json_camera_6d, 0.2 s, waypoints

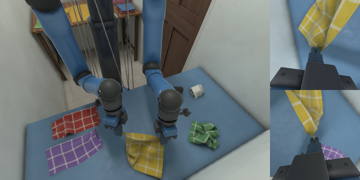R -70 183 572, 7 83 56, -32 55 -77, 2. L 122 213 561, 4 81 59, -19 -58 80, 2. Base. Camera 1444, 2 -61 -79
{"right": {"position": [-0.070, 0.183, 0.572], "rotation": [0.945, 0.125, -0.301, -0.319, 0.550, -0.772], "gripper": 0.002}, "left": {"position": [0.122, 0.213, 0.561], "rotation": [-0.982, 0.139, -0.129, -0.186, -0.575, 0.797], "gripper": 0.002}, "base": [0.000, 0.000, 0.000]}

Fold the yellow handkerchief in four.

{"right": {"position": [-0.070, 0.188, 0.546], "rotation": [0.972, 0.042, -0.229, -0.216, 0.530, -0.820], "gripper": 0.000}, "left": {"position": [0.128, 0.203, 0.546], "rotation": [-0.982, 0.138, -0.130, -0.184, -0.532, 0.827], "gripper": 0.004}, "base": [0.000, 0.000, 0.000]}
